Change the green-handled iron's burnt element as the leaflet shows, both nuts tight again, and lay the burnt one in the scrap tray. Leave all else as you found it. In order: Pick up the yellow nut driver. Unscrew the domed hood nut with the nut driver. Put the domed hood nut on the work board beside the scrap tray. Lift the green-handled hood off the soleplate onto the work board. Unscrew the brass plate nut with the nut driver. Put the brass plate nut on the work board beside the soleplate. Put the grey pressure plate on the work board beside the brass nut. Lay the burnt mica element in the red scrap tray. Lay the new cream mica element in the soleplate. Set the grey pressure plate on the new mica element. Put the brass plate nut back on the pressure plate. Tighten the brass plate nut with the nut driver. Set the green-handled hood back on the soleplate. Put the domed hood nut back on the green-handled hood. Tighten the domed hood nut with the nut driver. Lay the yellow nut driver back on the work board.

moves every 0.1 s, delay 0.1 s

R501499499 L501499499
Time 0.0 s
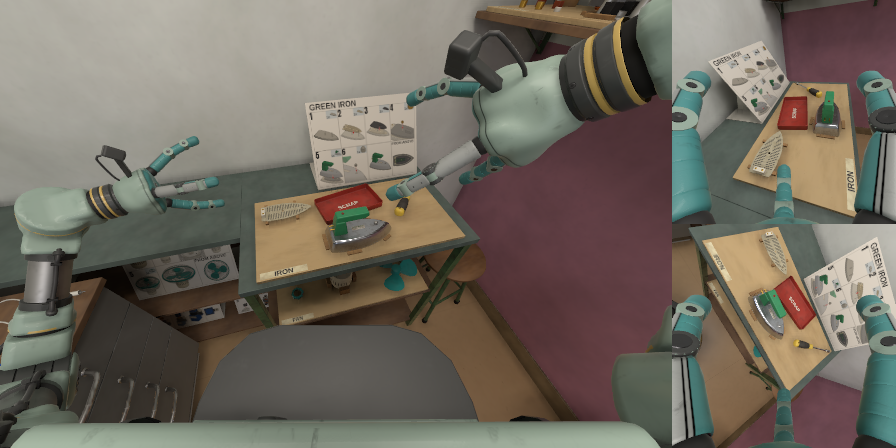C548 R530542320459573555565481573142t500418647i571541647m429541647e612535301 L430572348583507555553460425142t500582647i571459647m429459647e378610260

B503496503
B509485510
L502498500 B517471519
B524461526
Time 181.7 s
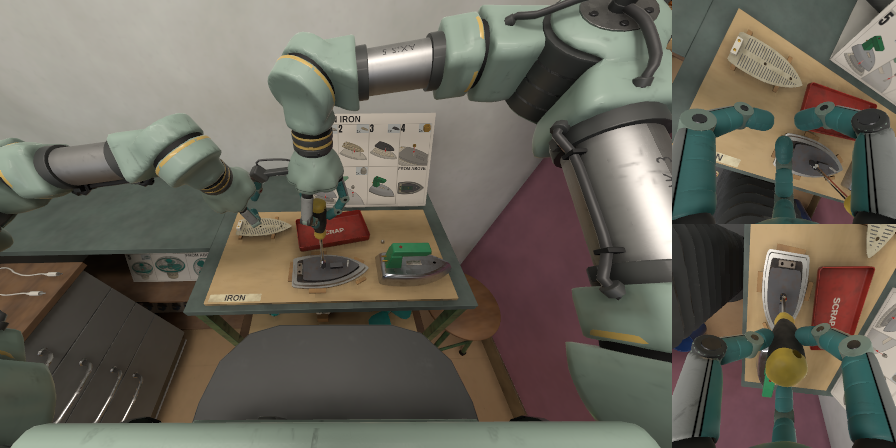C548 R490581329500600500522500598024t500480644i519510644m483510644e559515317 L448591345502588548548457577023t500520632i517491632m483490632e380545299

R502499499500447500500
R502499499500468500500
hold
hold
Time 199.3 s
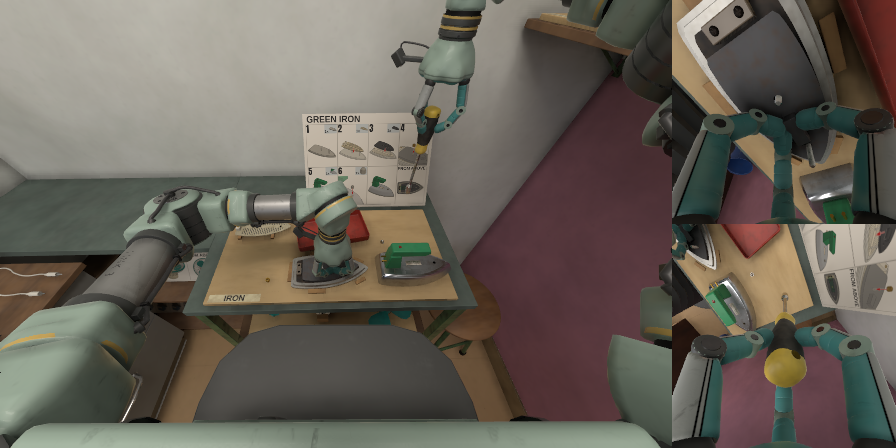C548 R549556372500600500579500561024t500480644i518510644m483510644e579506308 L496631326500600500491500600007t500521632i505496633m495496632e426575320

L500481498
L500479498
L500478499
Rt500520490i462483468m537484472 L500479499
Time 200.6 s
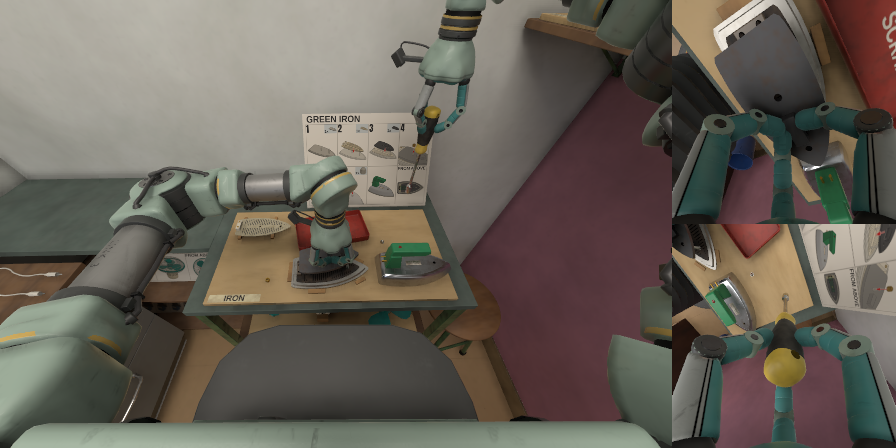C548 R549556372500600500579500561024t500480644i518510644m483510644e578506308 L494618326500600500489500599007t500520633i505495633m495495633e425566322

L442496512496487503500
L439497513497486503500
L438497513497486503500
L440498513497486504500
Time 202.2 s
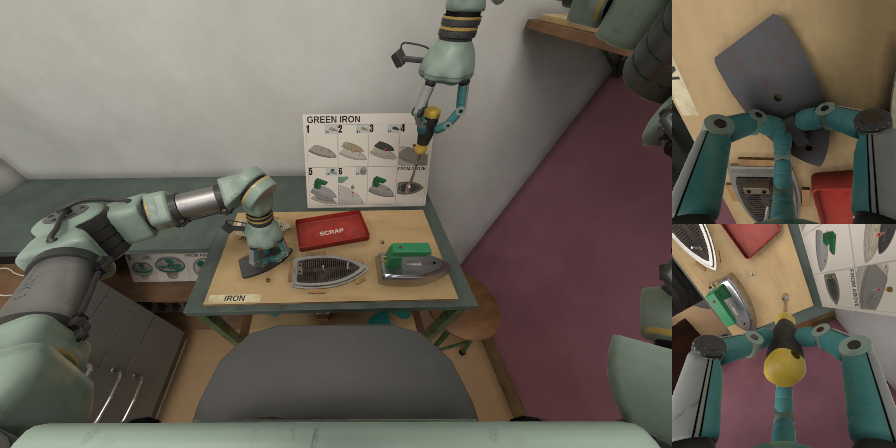C548 R549556372500600500579500561024t500480644i518510644m483510644e579507308 L452635337494599490455507589007t500520633i505495633m495495633e394573308

hold
hold
L501497499
hold
hold
L501497499
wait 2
L500498499t500483490i481513480m519513480
Lt500494497i492505494m508505494
Lt500501500i501500500m499500500
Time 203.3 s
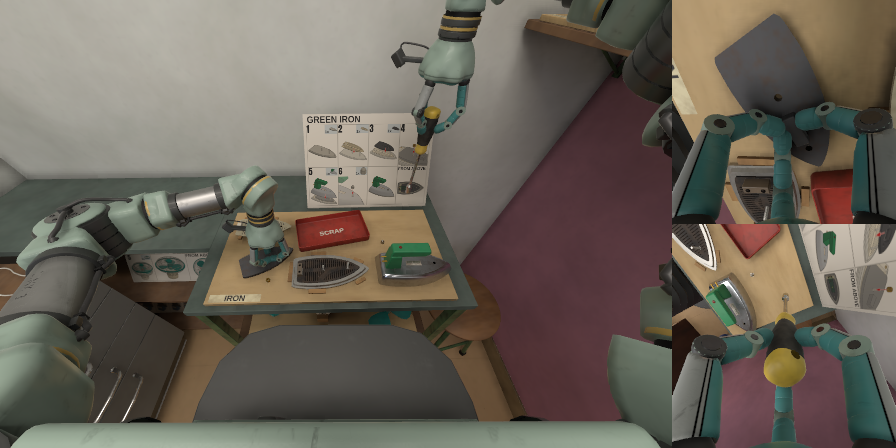C548 R549556372500600500579500561024t500480644i518510644m483510644e579507308 L452635337494599490455507589007t500520633i505495633m495495633e394573308

Lt500502500i502499500m498499500
Lt500503499i502498499m497498499
Lt500504499i503498499m497498499
Lt500510500i514493500m486493500
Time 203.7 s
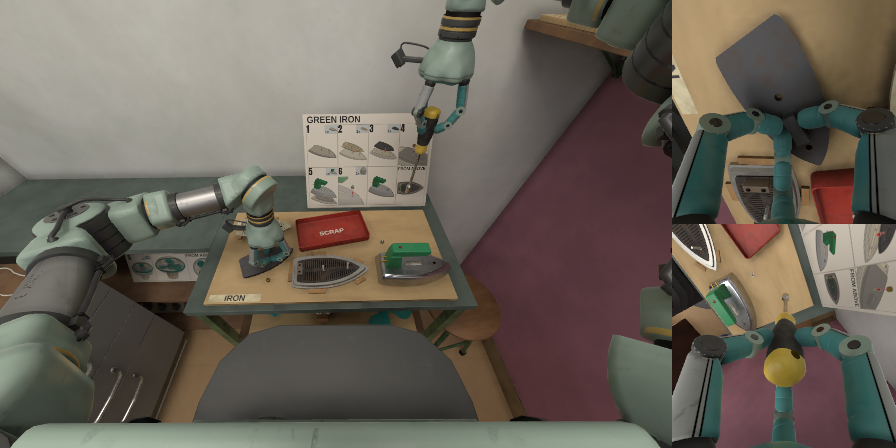C548 R549556372500600500579500561024t500480644i518510644m483510644e579507308 L452634337494599490455506589013t500523633i507494633m492494633e394573308

Lt500506500i514494500m487494500
Lt500501500
Lt500495500
Lt500495500
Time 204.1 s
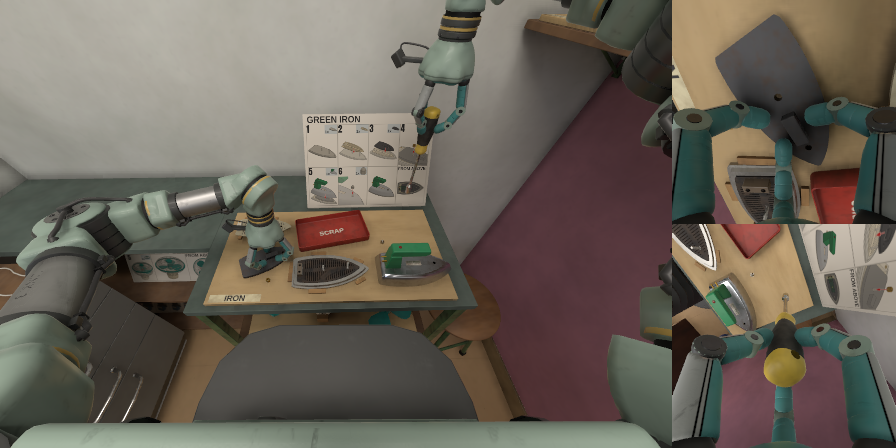C548 R549556372500600500579500561024t500480644i518510644m483510644e579507308 L452634337494599490455506589035t500529633i520488633m480488633e394573308

hold
L500498498
Ri463483469m538485471 L500490498502500499500
L500480498504500498500
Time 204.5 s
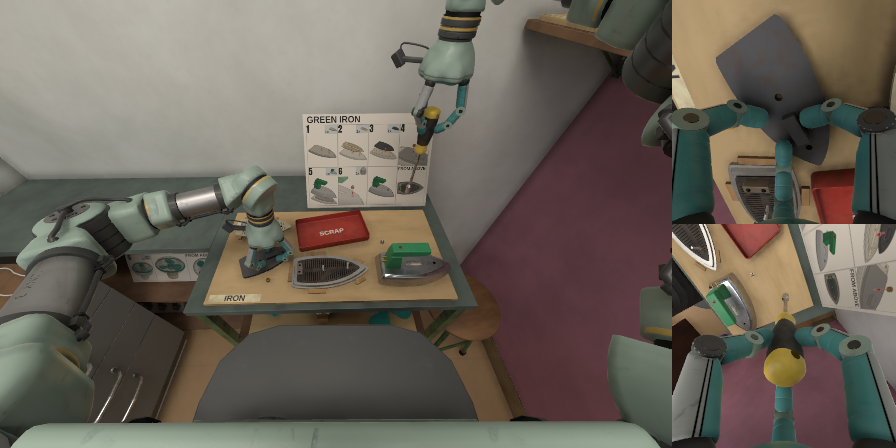C548 R549556372500600500579500561024t500480644i518510644m483510644e579507308 L452634337494599490455506589034t500525633i521487633m479487633e394573308

L500470498506500496500
L500466498507500496500
L500469498506499496500
L500476498504500497500
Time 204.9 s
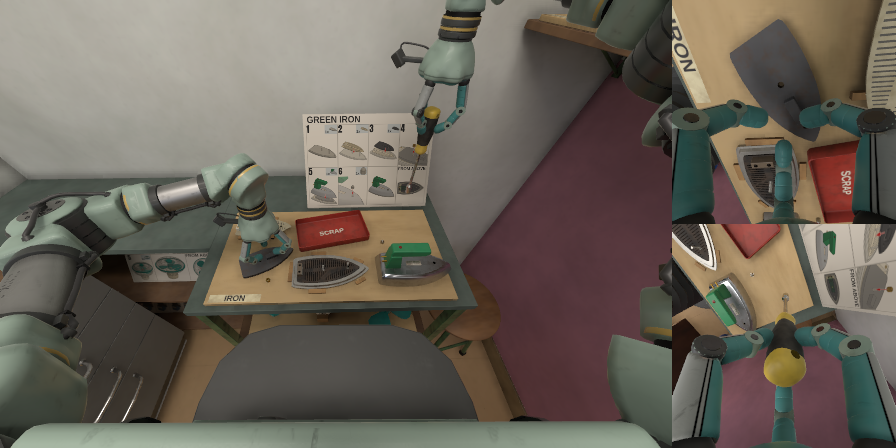C548 R549556372500600500579500561024t500480645i518510644m483510644e579507308 L452624337498600497455501590034t500525633i521487633m479487633e391569307

L500486499502500498500
hold
hold
hold
Lt500502502i502499502m498499502
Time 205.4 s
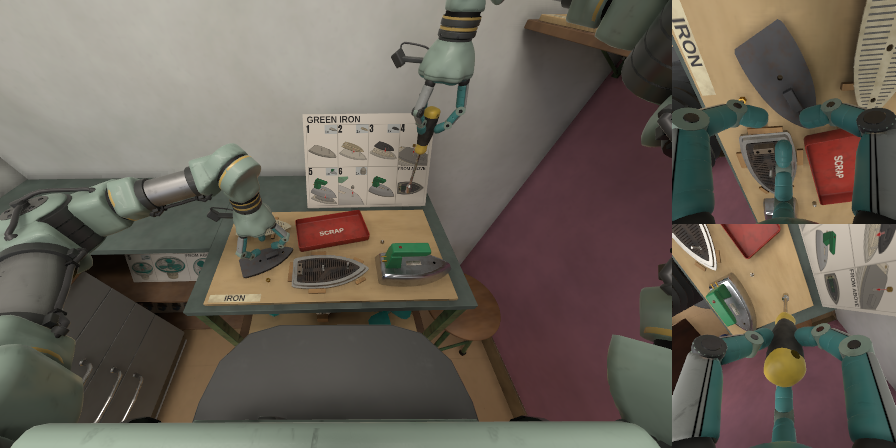C548 R549556372500600500579500561024t500480645i518510644m483510644e579507308 L452619337500600500455500589034t500525633i521487633m479487633e389566306

Lt500513510i512493510m487493510
Lt500531515i530483515m469483516
Lt500548512i540477512m460477512
Lt500538505i536479504m464479504
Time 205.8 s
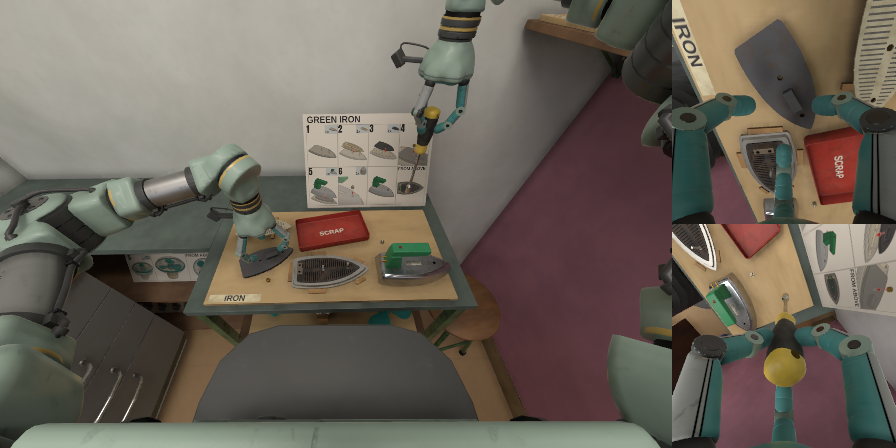C548 R549556372500600500579500561024t500480645i518510644m483510644e579507308 L452619337500600500455500589079t500547646i541476646m459476647e389566306

Lt500526498i523487498m478487498
hold
hold
hold
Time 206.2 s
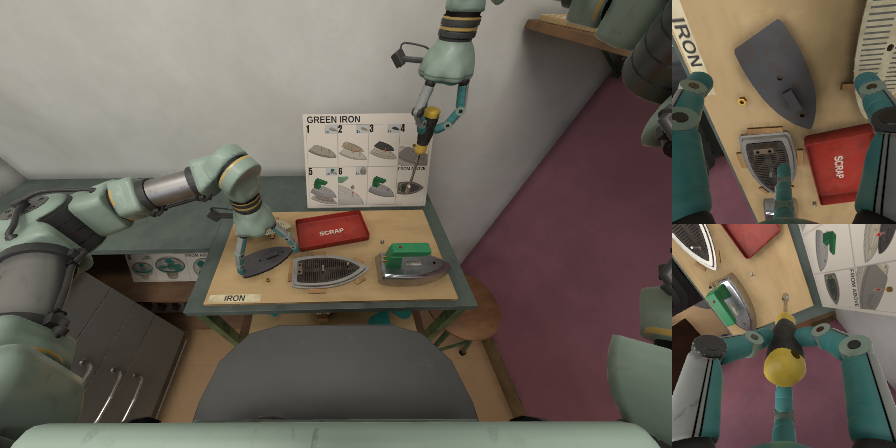C548 R549556372500600500579500561024t500480645i518510644m483510644e579507308 L452620337500600500455500589142t500581647i570459647m430459647e389566306

L501498498t500488500i493504500m507504500
L503498498501501500500t500486500i490506500m510506500
L504498498501502500500i490506500m509505500
L505499498t500493499i491505499m509505499
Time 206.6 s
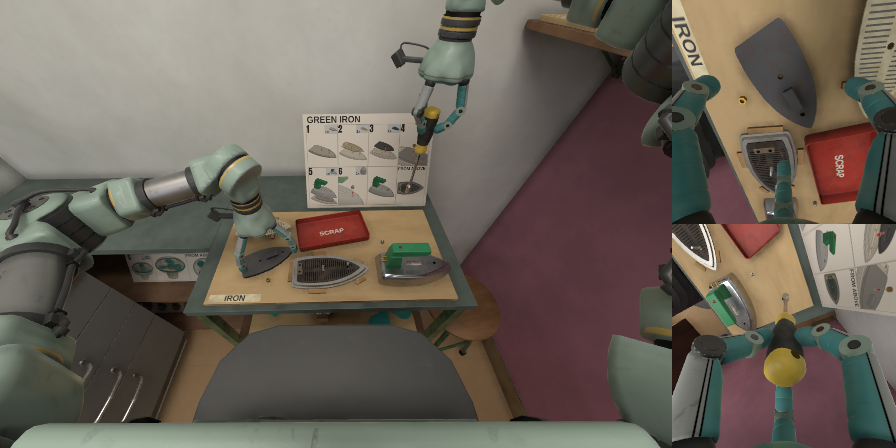C548 R549556372500600500579500561024t500480645i518510644m483510644e579507308 L452619336501600500456500590126t500569647i562464647m438464647e389566306

L505499497500502501500t500495500i491505499m509505499
L505499497500503501500t500495500i491505499m509505499
L506499497500503500500t500495500i490506500m510506500
L506499497500503500500t500494500i489507500m511506500
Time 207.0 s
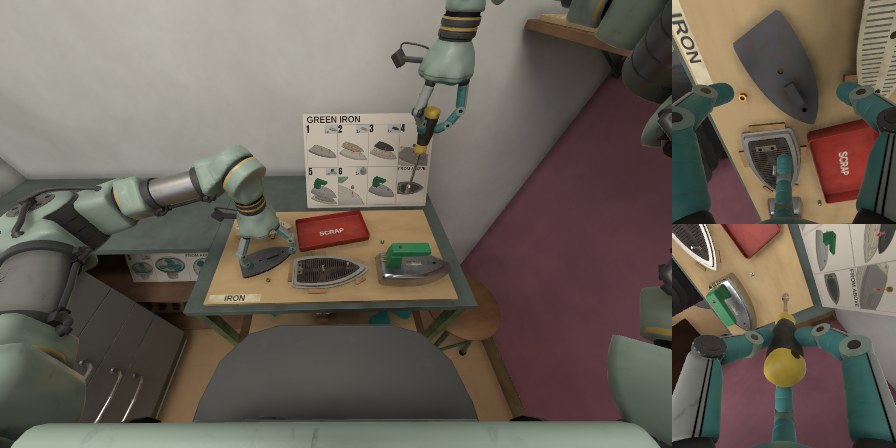C548 R549556372500600500579500561024t500480645i518510644m483510644e579507308 L454619336500600501459499591106t500563646i552470646m448470646e390566307

L507499496500503500500t500493500i489506500m511506500
L508498496500504500500t500492500i489506500m511506500
L509498496500504500500t500492500i489506500m510506500
L509498497500505500500t500492500i490506500m510506500
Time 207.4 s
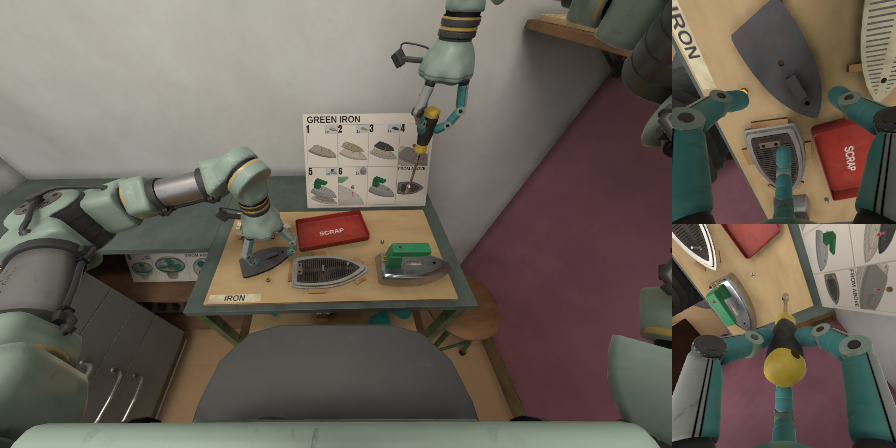C548 R549556372500600500579500561024t500480645i518510644m483510644e579507308 L457619335500600500463500593080t500554646i539478646m461477646e392566308

L509499496500505500500t500491500i490506500m510506500
L510499496500505500500t500488500i490506500m510506500
L511499495500505500500t500488500i490506500m510506500
L511499496500506500500t500488500i492505500m509505500
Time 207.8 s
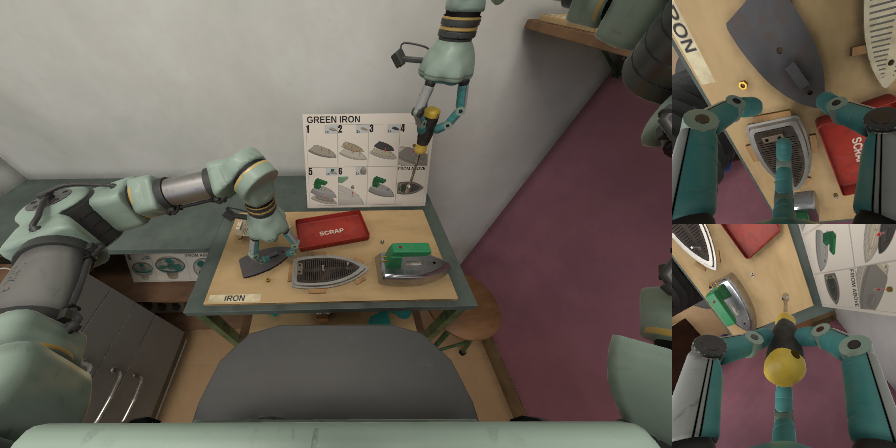C548 R549556372500600500579500561024t500480645i518510644m483510644e579507308 L460620334500600500469500595054t500541647i527485646m473484647e394566310

L511499495500506500500t500488500i496502500m504503500
L511499495500506500500t500488500i497501500m503502500
L511499495500505500500t500497499i495503498m505503498
L511499496500505500500t500488495i481511491m519511491
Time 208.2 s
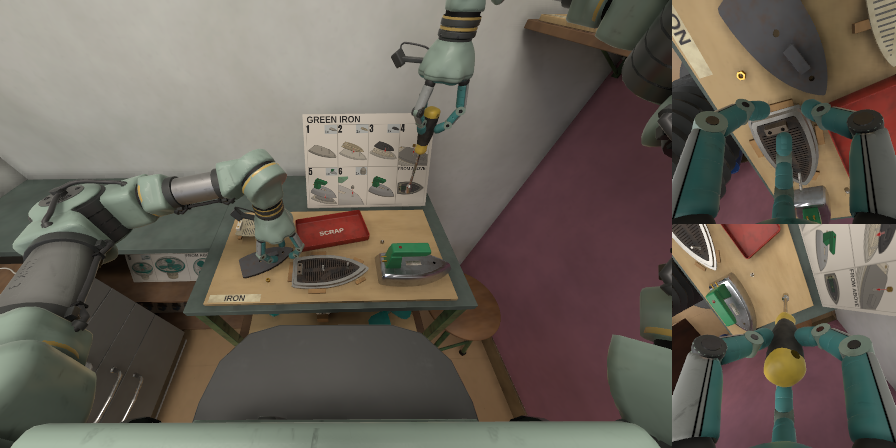C548 R549556372500600500579500561024t500480645i518510644m483510644e579507308 L464620333500600500476500597034t500527647i521488646m479488647e397566312

L510499496501505500500t500498499i498501499m502501499
L509499496501504500500t500488497i490506495m510506495
L508499496500504500500t500503503i510494505m490494505
L508498497500504500500t500500501i501500501m500500501
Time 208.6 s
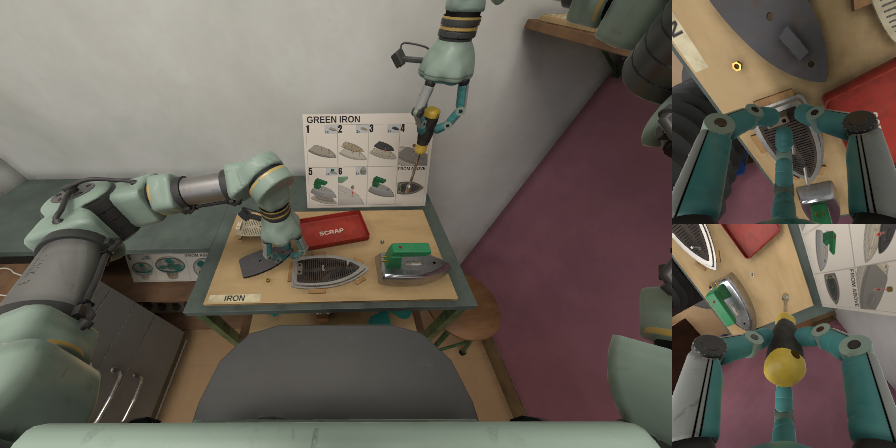C548 R549556372500600500579500561024t500480645i518510644m483510644e579507308 L468620331500600501482499598013t500518644i510494642m489494642e400566313

L507498497500504500500t500505503i509495504m491495504
L507499497500503500500
L506499497500503500500
L505499497500503500500
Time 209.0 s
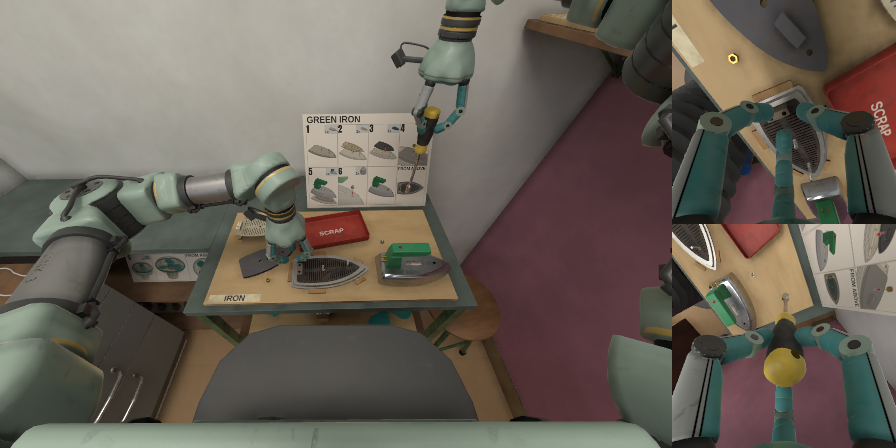C548 R549556372500600500579500561024t500480645i518510644m483510644e579507308 L471620331500600501486499599028t500523647i518490646m482490646e402566314

L504499497
L504499497500502500500
L504499498
L503498498500502500500
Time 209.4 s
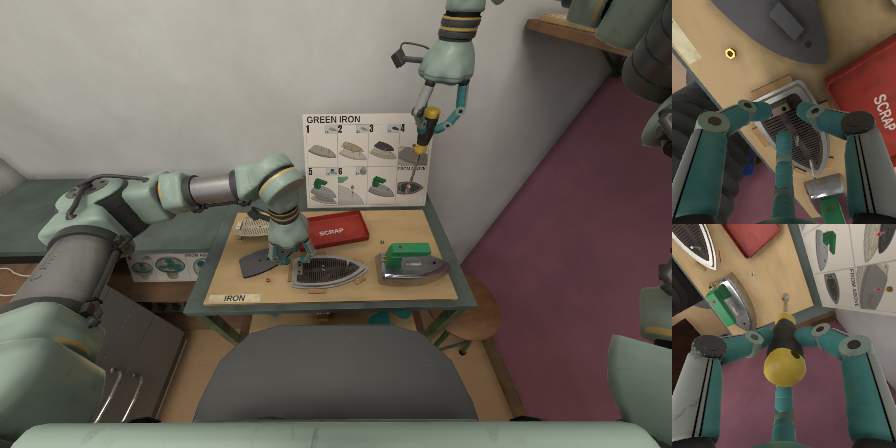C548 R549556372500600500579500561024t500480645i518510644m483510644e579507308 L472620330500600500489499599030t500523647i519489646m481489646e404566315

L502498498
L502499498
hold
hold
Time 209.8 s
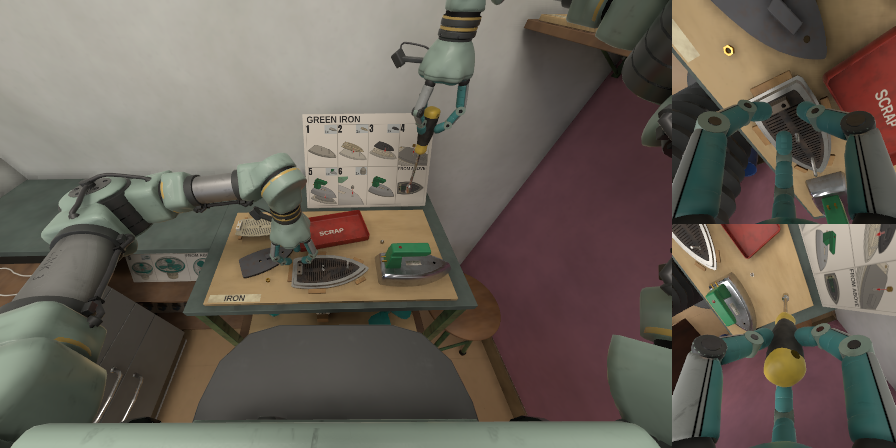C548 R549556372500600500579500561024t500480645i518510644m483510644e579507308 L473620330500600500491500600030t500523647i519489646m480489646e405565316

Rt499521489i462484470m538484471
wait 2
L500505499500502500500
L500512500
L500518500500502500500
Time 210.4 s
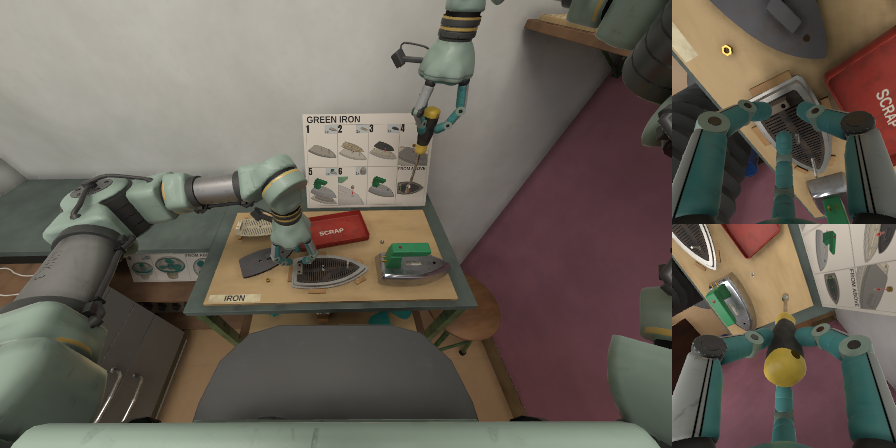C548 R549556372500600500579500561024t500480644i518510644m483510644e579507308 L473621330500600500492500600030t500523647i519489646m480489646e405566316

L500519499500502500500
L500517499
L500514498
hold
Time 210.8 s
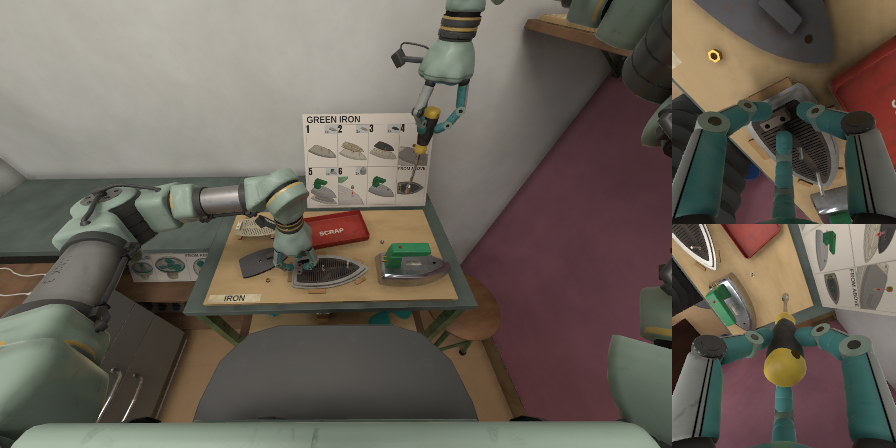C548 R549556372500600500579500561024t500480644i518510644m483510644e579507308 L473628330499600500494500600030t500523647i519489646m480489646e405570315

L500502499
hold
Lt500495499i497502500m503502500
Lt500494499i496502500m504502500
Lt500495500m504502500
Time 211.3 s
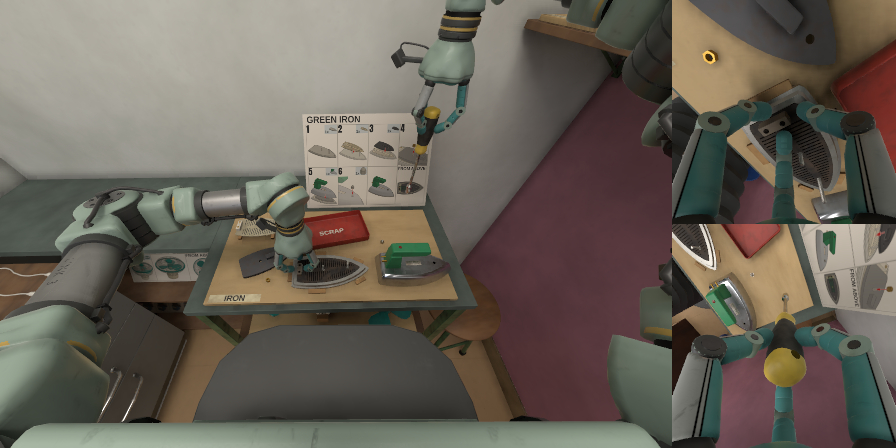C548 R549556372500600500579500561024t500480644i518510644m483510644e579507308 L473630330500600500494500600028t500522647i519489646m481489646e405571315

Lt500496500i496502500m504502500
Lt500496500i496502500m504502500
Lt500495500i496502500m504502500
Lt500496500i496502500m504502500
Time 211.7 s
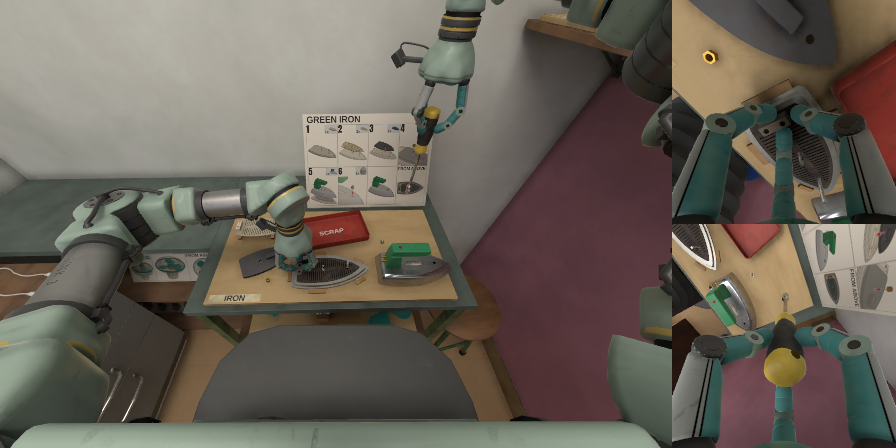C548 R549556372500600500579500561024t500480644i518510644m483510644e579507308 L473630330500600500494500600017t500516646i514492646m485492647e405571315

Lt500496500i496502500m504503500
Lt500495500i501500500m500500499
L500499499t500497498i495503497m506503497
Lt500492495i487507492m514507492
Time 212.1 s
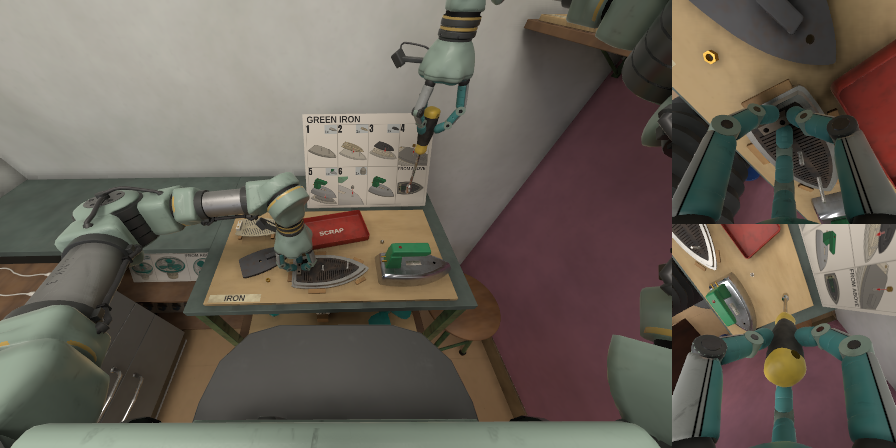C548 R549556372500600500579500561024t500480644i518510644m483510644e579507308 L473629330500600500494500600011t500511647i513493647m487493647e405571315

Lt500488492i479511487m521511487
Lt500488493i479510487
hold
Li479506488m520505488
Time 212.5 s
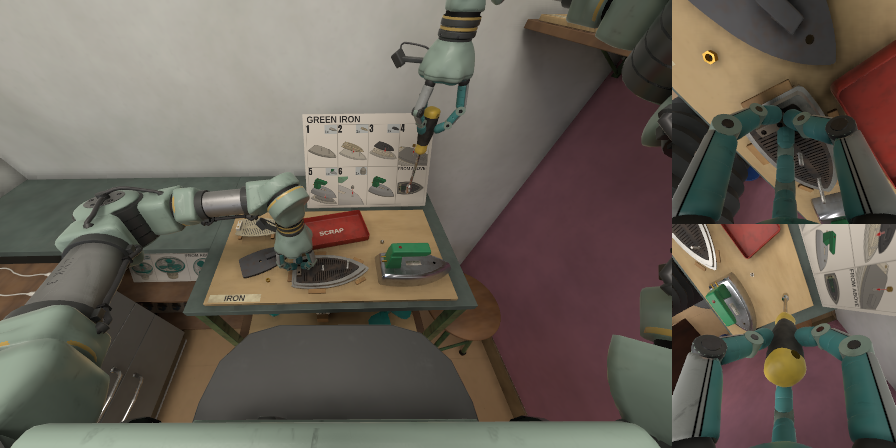C548 R549556372500600500579500561024t500480644i518510644m483510644e579507308 L473630330500600500494500600004t500507644i511497645m489498645e405571315

Lm521503489
Lt500492496
Lm521502489
L500498497
L500494497i478505487m522502488
L500490496499499499500
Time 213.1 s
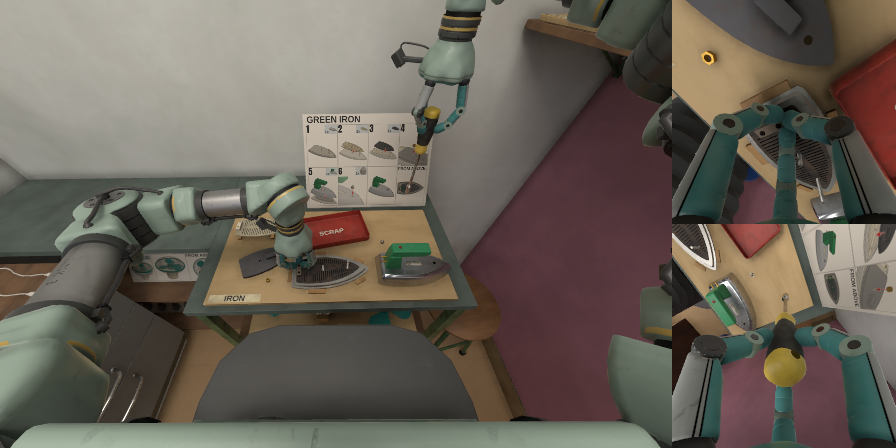C548 R549556372500600500579500561024t500480644i518510644m483510644e579507308 L473629330500600500494500600003t500506644i511497645m489498645e405571314

L501485497
L501482497
L500480497t500494496i478504487m523502487
L500480497i479504488m523502487
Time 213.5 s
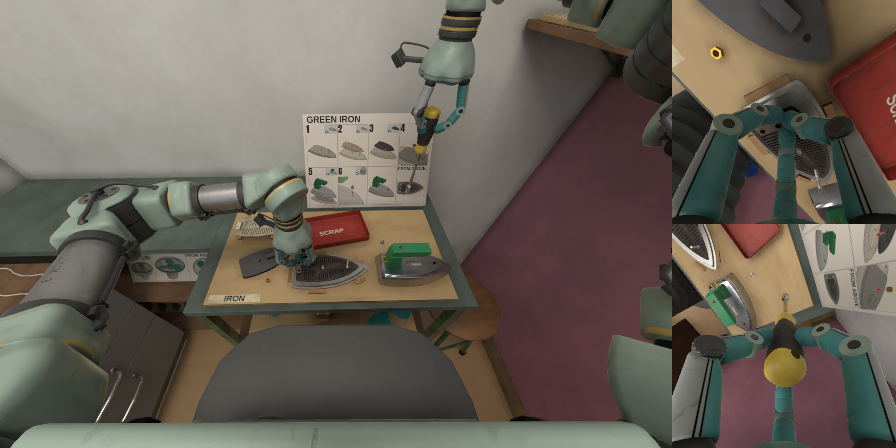C548 R549556372500600500579500561024t500480644i518510644m483510644e579506308 L474625330500600500493500600003t500506644i511497645m489497646e405569315

L499480498t500495497
L500480498i479504488m524502487
L499482499t500496498
L500483499m524502487
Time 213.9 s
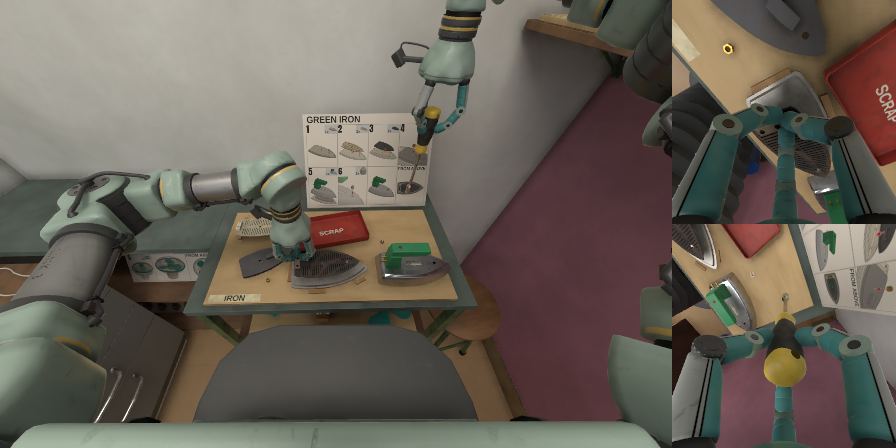C548 R549556372500600500579500561024t500480644i518510644m483510644e579507308 L474618330500600500493500600003t500505643i511496645m489497646e405565316

L500489499t500497498
L500494499i478504487m524502486
hold
Lt500498499
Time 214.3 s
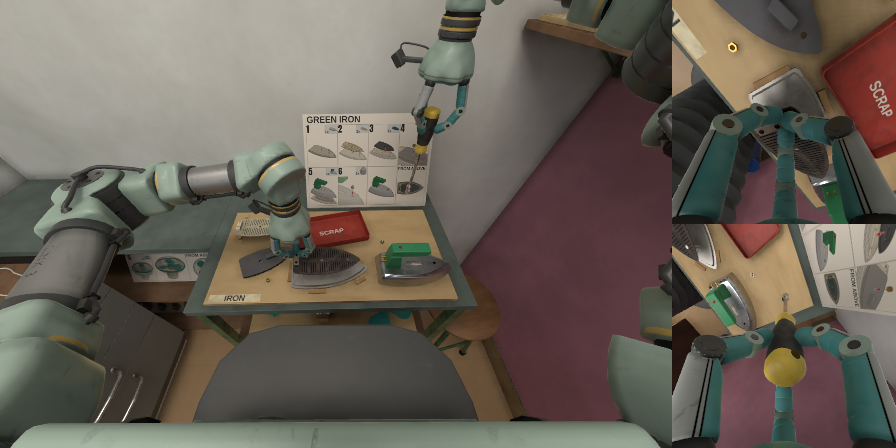C548 R549556372500600500579500561024t500480644i518510644m483510644e579507308 L474615330500600499493501600003t500505643i511496645m489496646e405562316

Li478503487
Li477503487m525502486
Lt500499500
L501499504
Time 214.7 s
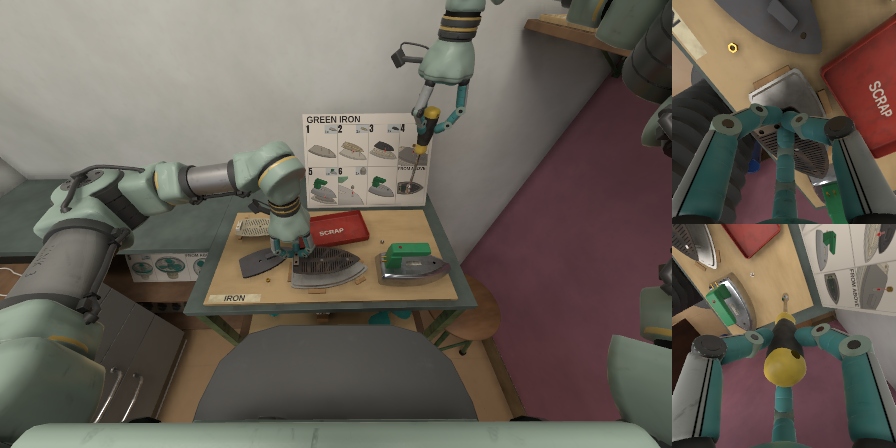C548 R549556372500600500579500561024t500480644i518510644m483510644e579507308 L473615330500600499493501600003t500505643i511496645m489496646e405562316

L502498514499498499500
L504498528497496497500
L505498542495494495500i477503487
L506499551493493494500e520504508
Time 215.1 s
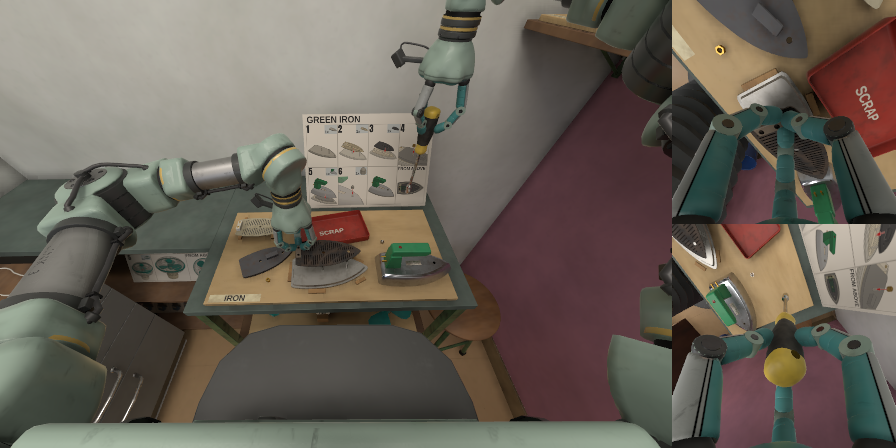C548 R549556372500600500579500561024t500480644i518510644m483510644e579507308 L475615337502600497490503599003t500505644i511496645m489496646e406562317

L506499556493493494500i476502487
L506503551494493494500
L505510542495494495500
L503520529497496497500
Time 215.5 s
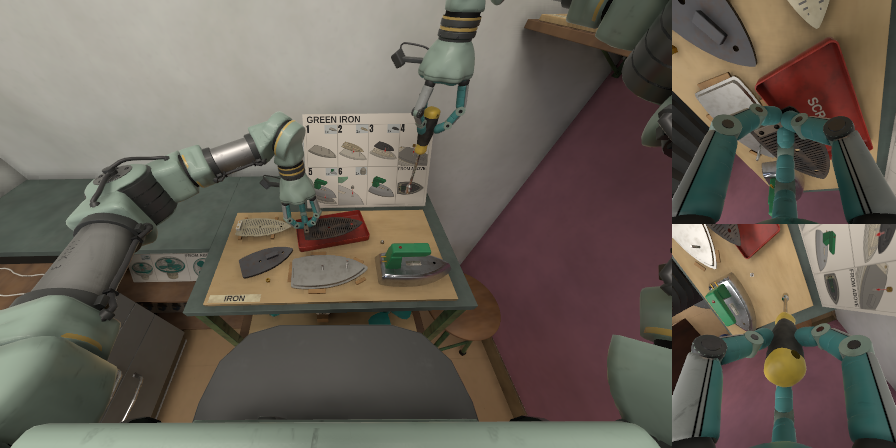C548 R549556372500600500579500561024t500480644i518510644m483510644e579507308 L477616356511599488482514597003t500505643i511495645m489496646e414562320

L501529515
L500531505t500500499
L500527499t500501500m525502485
L500520498
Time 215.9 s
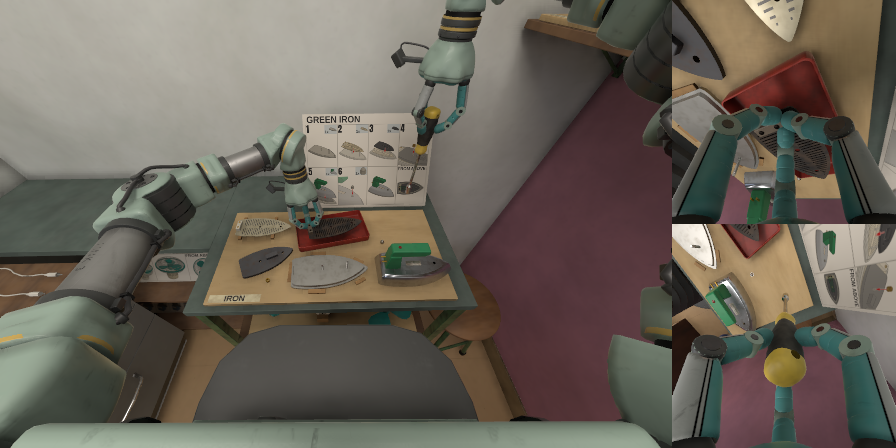C548 R549556372500600500579500561024t500480644i518510644m483510644e579507308 L478626362512598486480517596004t500506643i511495645m489496646e420567321

L500515498t500491495i482509488m519509487
L500510498
Lt500492495
Li481507489m520507488
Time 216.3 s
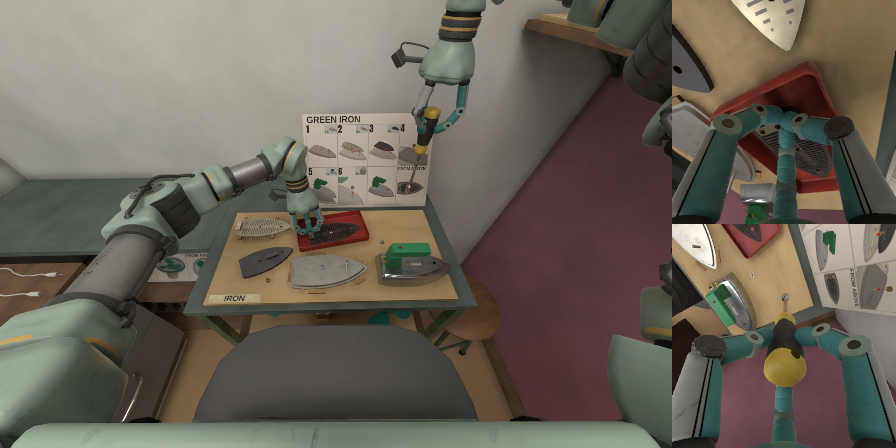C548 R549556372500600500579500561024t500480644i518510644m483510644e579507308 L478632362512598486480516597003t500505643i511497645m489498645e420571320

Lm520506488
Lt500493496
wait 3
L499499499
hold
hold
L499498498
Li480506489m521505488
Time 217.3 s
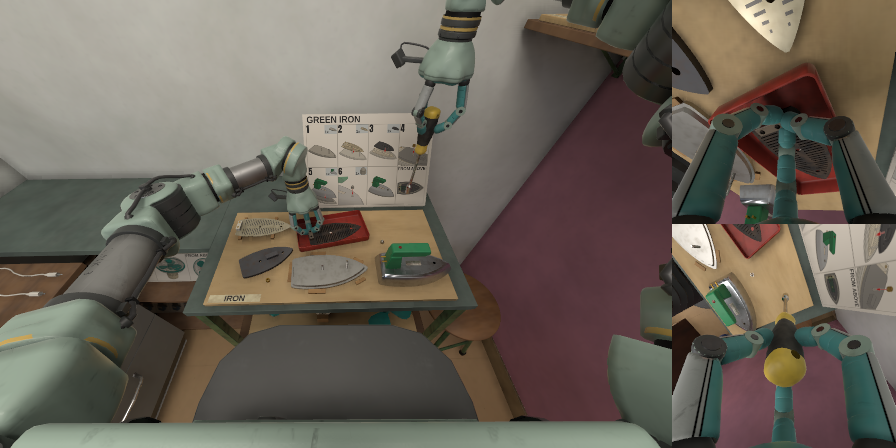C548 R549556372500600500579500561024t500480644i518510644m483510644e579507308 L478632362512598486480516597003t500505643i511497645m489498645e420571320

hold
Lt500495497i485505492m515505492
Lt500498499i495502497m506502497
Lt500501500i501500500m499500500
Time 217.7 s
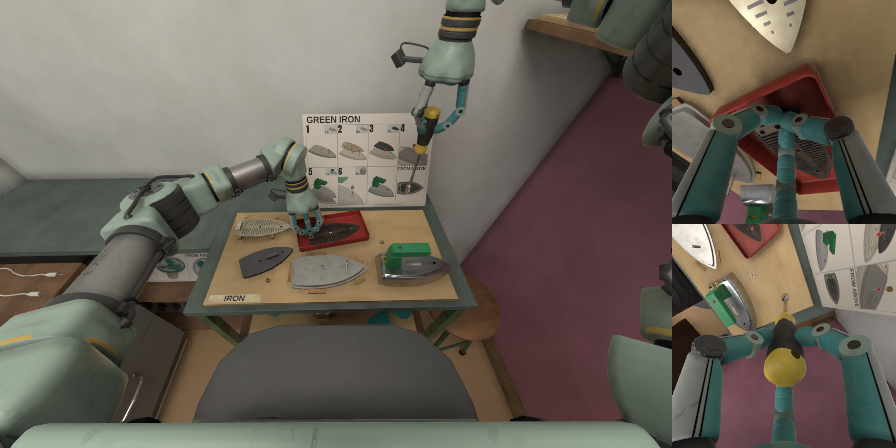C548 R549556372500600500579500561024t500480644i518510644m483510644e579507308 L478632362512598486479516597003t500505643i511496645m488497646e420571320

Lt500502500i502499500m498499500
Lt500503500i502499500m498499500
Lt500504500i503498500m497498500
Lt500508502i504496500m497496500
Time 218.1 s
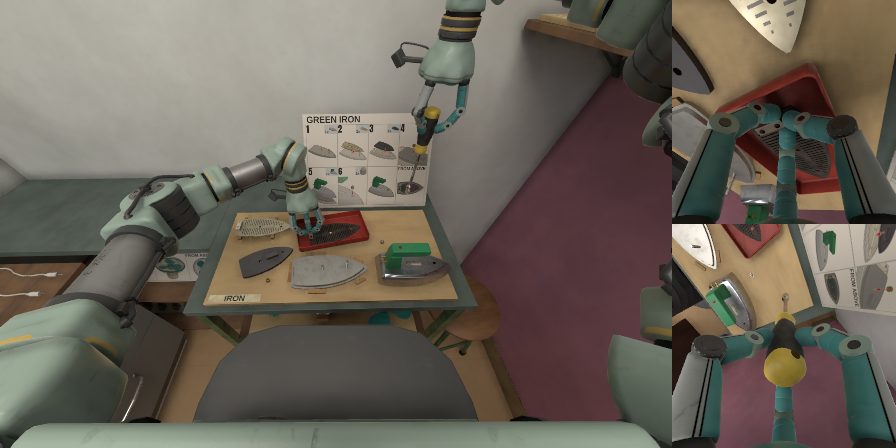C548 R549556372500600500579500561024t500480644i518510644m483510644e579507308 L478632362512598486479516597009t500508643i514495645m486496646e420571320

Lt500509503i502496501m498496501
Lt500507503i502496502m499496501
Lt500506502i502497501
L499498499t500506502i501499500
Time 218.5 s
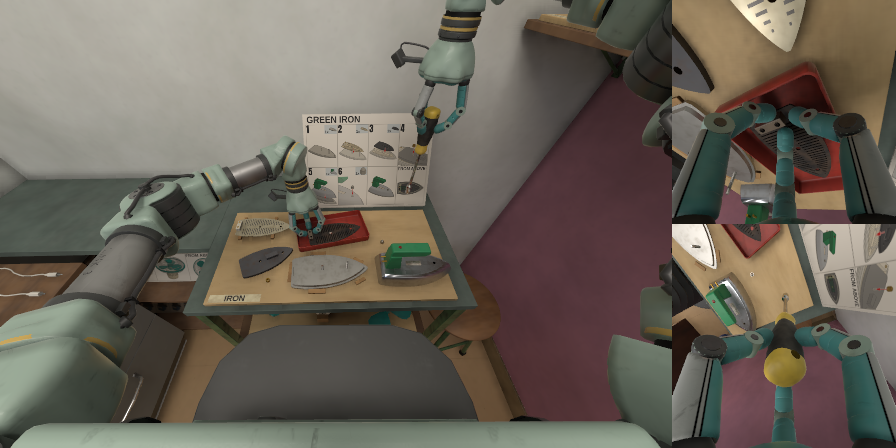C548 R549556372500600500579500561024t500480644i518510644m483510644e579507308 L478632362512598486480516597018t500514645i516491647m484492647e420571320

L499490499t500507502m500499500
L495480500t500510502i503498500m496497500
L481476501501502501500t500505501
L463480503503504502500t500501500
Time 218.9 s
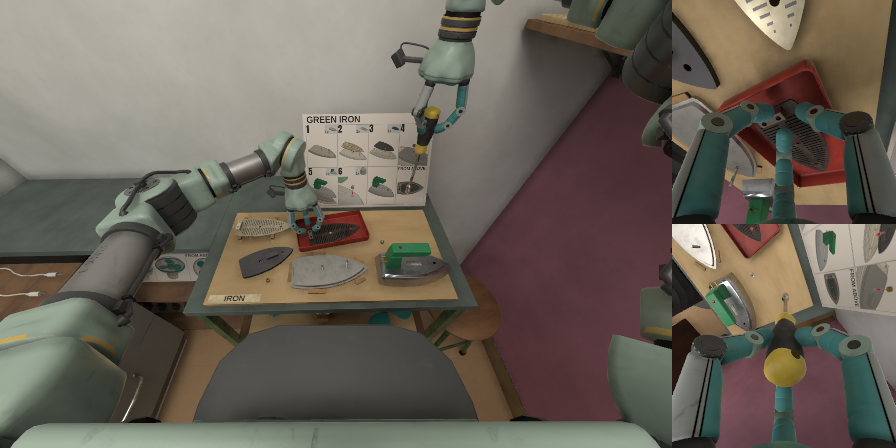C548 R549556372500600500579500561024t500480644i518510644m483510644e579507308 L477627362512598487480516597028t500523647i518489646m482490647e419569320

L449487505504505503500
L443491506504506503500
L441494506504506503500
L441495506504506503500e470496486
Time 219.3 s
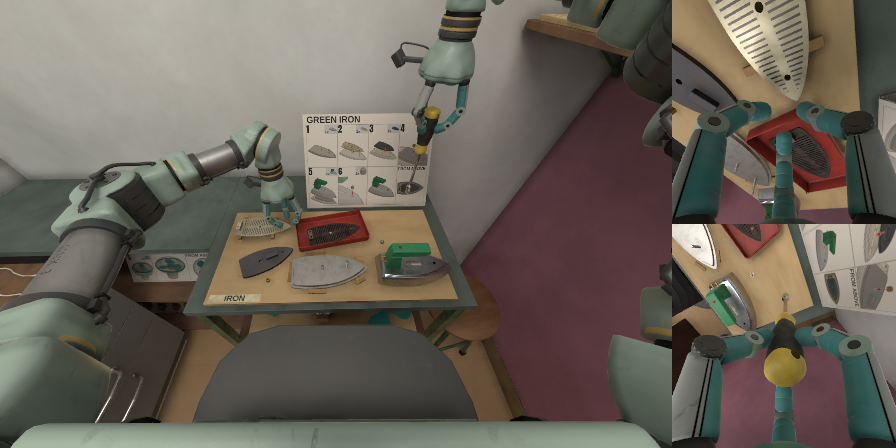C548 R549556372500600500579500561024t500480644i518510644m483510644e579507308 L458623365508599491486511598030t500523647i520488646m480489647e409564318

L442495506505506503500e472494487
L442494506505506504500e474494486
Rt499520489i462485471m538484470 L445494506505506504500
L449495505504505504500
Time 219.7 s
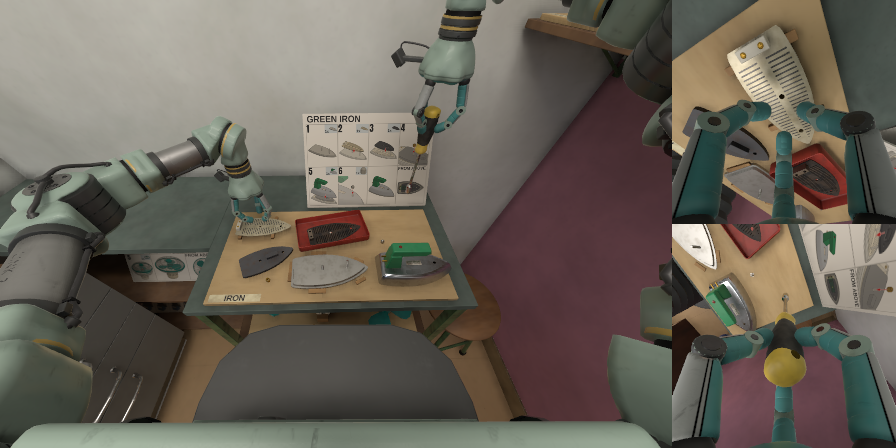C548 R549556372500600500579500561024t500480644i518510644m483510644e579506308 L437621368504600496493504600030t500523647i520488646m480488647e396561312

L460496504503504503500
L472496502
L486497501501501501500
hold
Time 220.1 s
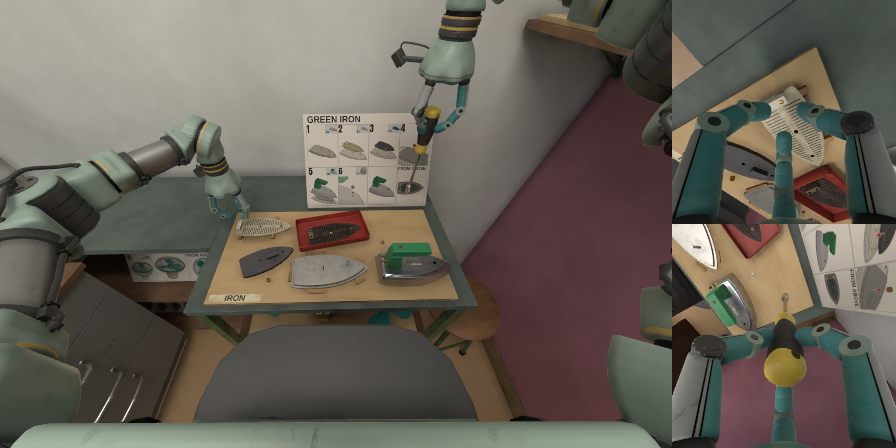C548 R549556372500600500579500561024t500480644i518510644m483510644e579507308 L423620370501600499498501600030t500523647i520488646m480488647e390559308

hold
hold
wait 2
L502499498
hold
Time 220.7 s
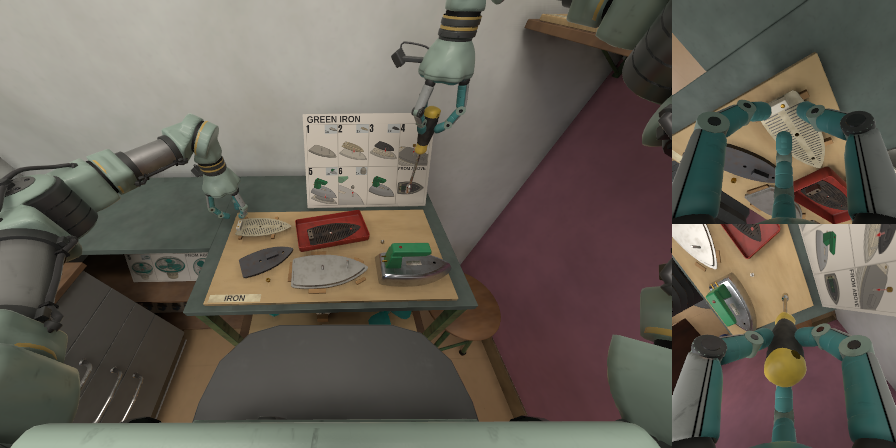C548 R549556372500600500579500561024t500480644i518510644m483510644e579507308 L422620370500600500498500600030t500523647i520488646m480488647e389558307

hold
hold
L501509498
L501519498501501500500
L501524499
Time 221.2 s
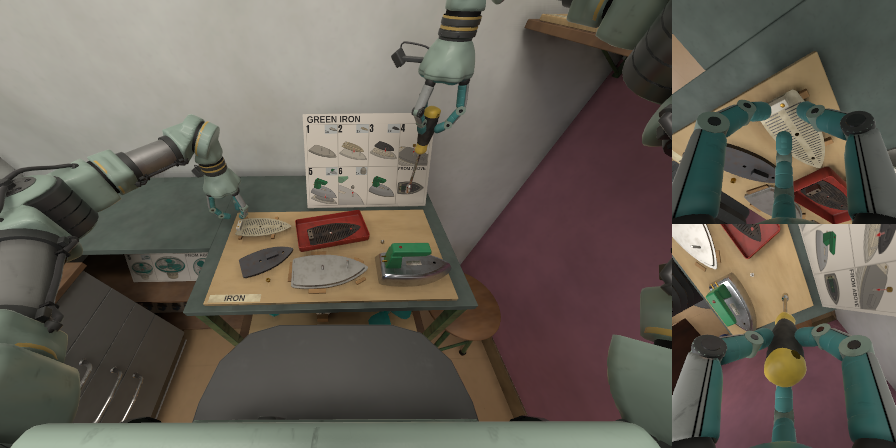C548 R549556372500600500579500561024t500480644i518510644m483510644e579507308 L422621370500600500498500600030t500523647i520488646m480488647e389559307

L501521499
L501513499
hold
hold
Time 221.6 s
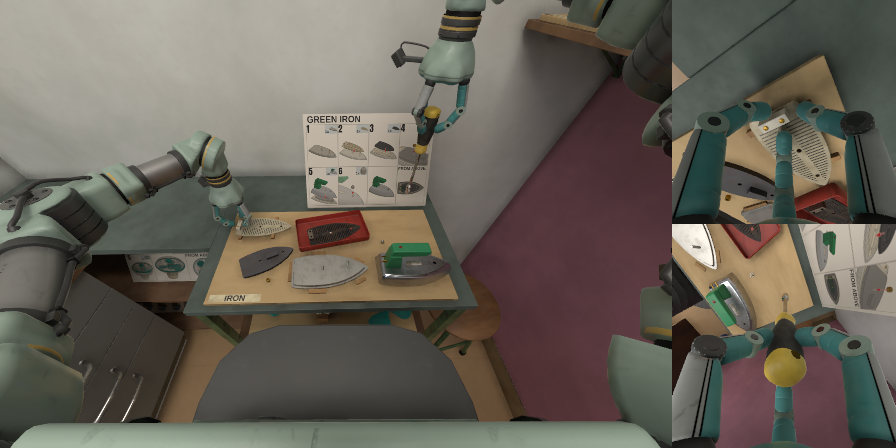C548 R549556372500600500579500561024t500480644i518510644m483510644e579507308 L423630370500600500499500600030t500523647i520488646m480488647e390564307

Lt500495500i497502500m504502500
Lt500494500i496503500m505503500
L500499499t500494500
Lt500494500i496503500m505503500
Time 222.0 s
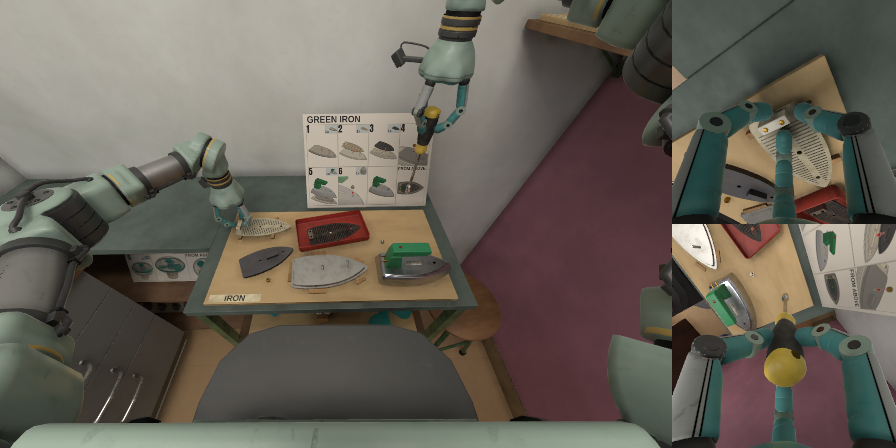C548 R549556372500600500579500561024t500480644i518510644m483510644e579506308 L423630370500600500499500600025t500519647i518490647m482490647e390564307

Lt500494500i496502500m505503500
Lt500494500i496502500m505503500
Lt500494500i496502500m505503500
Lt500494500i499500500m501500500
